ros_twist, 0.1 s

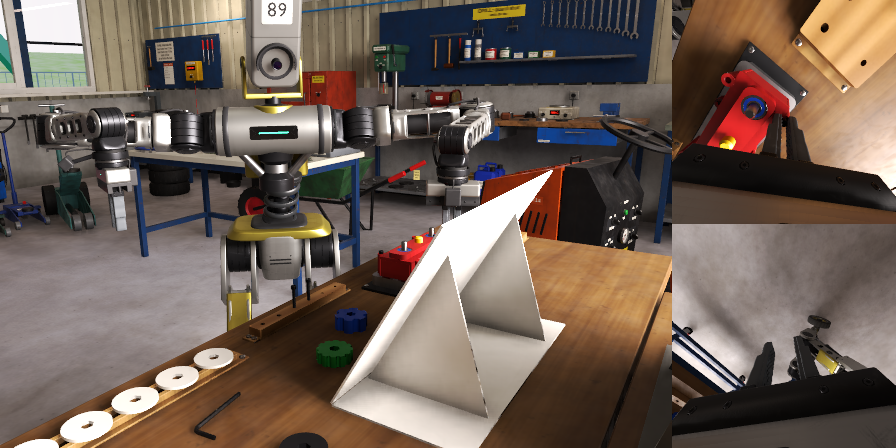R 330 -330 132, 1 0 -100, -89 -45 -1, 28. L 366 377 81, -1 0 -100, 25 97 -1, 8. Base. Camera 1502 28 412, -96 8 -25, 9 100 -2

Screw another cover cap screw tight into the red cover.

right_twist: {linear: {x: 0.000, y: 0.000, z: 0.000}, angular: {x: 0.00, y: 0.00, z: 0.00}}
right_gripper: {position: 0.028}
left_twist: {linear: {x: 0.000, y: 0.000, z: 0.000}, angular: {x: -0.02, y: 0.02, z: -2.15}}
left_gripper: {position: 0.000}
cmd_vel: {linear: {x: 0.000, y: 0.000}, angular: {z: 0.00}}
